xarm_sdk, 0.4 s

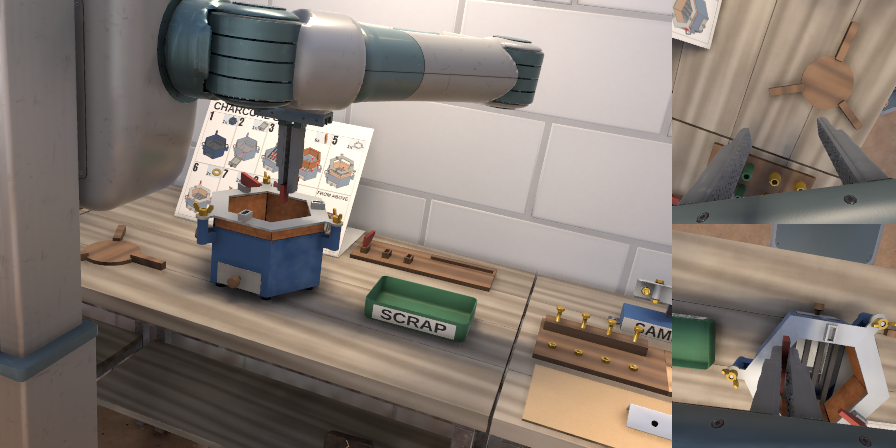R 404 -147 224, -1 -1 -100, -1 100 -1, 7. L 454 294 187, 0 0 -100, -87 -50 0, 82. Base. Camera -647 -620 589, 88 31 -35, 37 -92 11
right.set_servo_cartesian([403.7, -146.9, 224.4, -179.4, -0.5, -179.5])
right.set_gripper_position(47)
left.set_servo_cartesian([454.0, 294.0, 187.2, -180.0, 0.0, -60.3])
left.set_gripper_position(542)
base.move(0.0, 0.0, 0.0)

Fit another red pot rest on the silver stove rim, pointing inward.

right.set_servo_cartesian([388.1, -81.6, 222.7, -180.1, -0.3, -180.0])
right.set_gripper_position(0)
left.set_servo_cartesian([453.8, 295.0, 186.7, -180.0, -0.1, -60.3])
base.move(0.1, 0.1, 0.0)
